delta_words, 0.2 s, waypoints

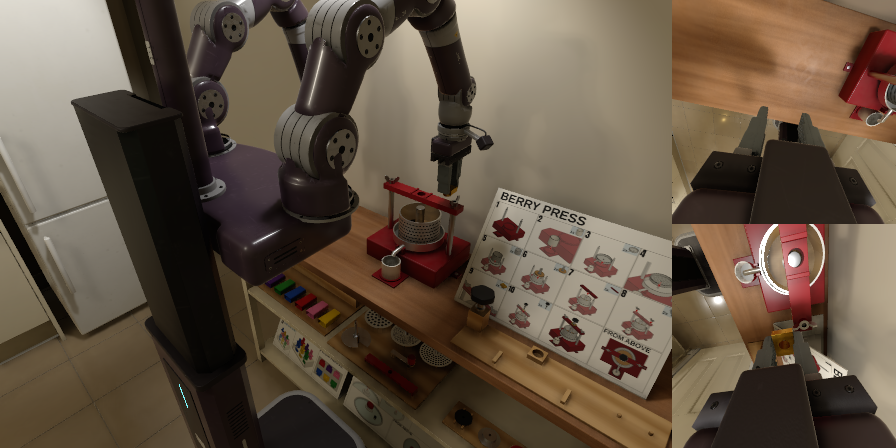R 250 458 892, 2 100 -1, 71 0 71, 28. L -65 505 1144, 1 100 1, 74 0 -67, 45. Base. Camera 1539, -2 53 85, 100 4 0

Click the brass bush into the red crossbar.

R left 28 up 12 away 51 tipaway 0 close 10 L right 0 B500500500
